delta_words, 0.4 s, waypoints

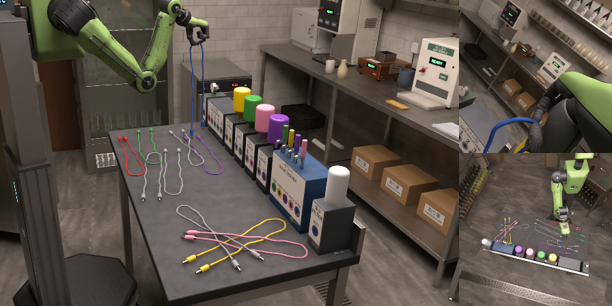R -102 376 1818, 20 96 18, 72 -27 64, 0, tips 18 35 107, 20 52 109, 6 44 65, -10 42 57. Base. Camera 845, 2 42 91, 100 -4 0

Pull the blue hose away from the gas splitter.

R right 1 up 1 open 1t500505498i500495497m500500500r500500501 B500500500
